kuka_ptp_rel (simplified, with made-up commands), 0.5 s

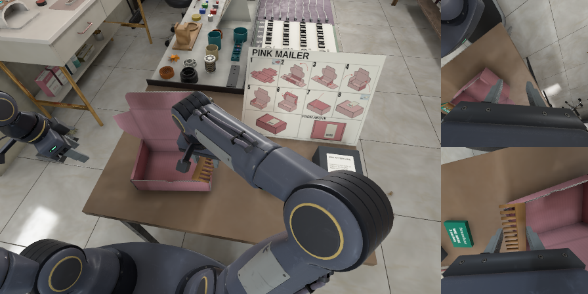R joints 1 16 39 106 -32 73 56, 382 -93 109, 10 -2 -99, 12 99 0, 49. L joints -5 -15 0 113 -13 71 -30, 332 248 162, 23 -14 -96, 60 80 2, 50. Torso joints 411. Base. Camera 49 -205 677, 56 12 -82, 16 -99 -3

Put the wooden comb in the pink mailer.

R: PTP_REL {A1 -6.39, A2 10.33, A3 2.66, A4 -6.97, A5 -4.74, A6 1.89, A7 -4.21}
R: GRIP(46.3)
L: PTP_REL {A1 0.02, A2 -0.08, A3 -0.04, A4 0.25, A5 -0.02, A6 -0.21, A7 -0.02}
SET_torso({t1 1.3})
